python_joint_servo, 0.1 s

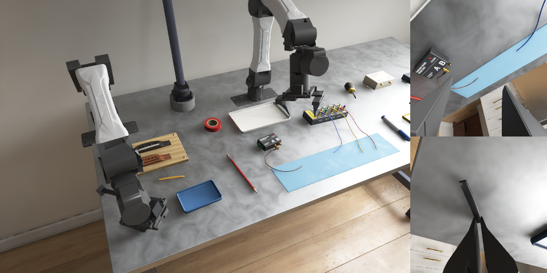R joints 3 33 86 49 79 -43, 486 -277 13, 20 20 -96, -73 68 0, 7. L joints 7 -10 115 53 91 -42, 349 299 124, 38 -3 -93, 69 67 27, 75. Camera 903 -265 699, -68 27 -68, 38 93 0
right.servo_j([0.045, 0.572, 1.501, 0.858, 1.374, -0.755])
right.gripper.move(0.007)
left.servo_j([0.116, -0.181, 2.004, 0.930, 1.589, -0.731])
left.gripper.move(0.075)

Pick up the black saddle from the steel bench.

right.servo_j([0.048, 0.572, 1.500, 0.860, 1.374, -0.754])
right.gripper.move(0.000)
left.servo_j([0.116, -0.182, 1.994, 0.932, 1.574, -0.680])
left.gripper.move(0.051)
